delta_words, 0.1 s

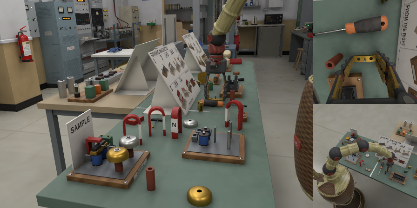R 268 380 1262, 0 100 0, -95 0 31, 65. Base. Camera 400, -1 31 95, 100 5 0

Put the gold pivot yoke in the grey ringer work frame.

R left 1 up 22 away 1 ccw 2 close 9 B500500500
